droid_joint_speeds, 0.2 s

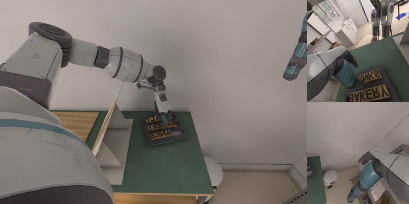R joints 118 20 -63 111 70 -113 81, 597 75 1374, 0 0 -100, 100 0 0, 119, tips 21 -14 152, 30 130 154, 6 130 155. L joints -49 109 43 95 138 -68 -107, 553 443 947, 1 -4 -100, 31 95 -3, 29, tips 21 -24 153, 22 -92 155, 9 -54 92. Torso joints 508. Base. Camera 155 64 1492, 53 60 -60, 75 -66 0

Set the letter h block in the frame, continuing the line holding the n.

[-0.01, 0.01, 0.00, -0.01, 0.00, 0.01, -0.02, 0.00, 0.000, 0.000, 0.000, 0.000, 0.000, 0.000, 0.000, 0.000, 0.000, 0.63, -0.74, 0.01, 0.27, -0.16, -0.35, 0.65, 0.76, 0.000, 0.000, 0.000, 0.000, 0.000, 0.000, 0.000, 0.000, 0.000, 0.000, 0.000, 0.000, 0.00]
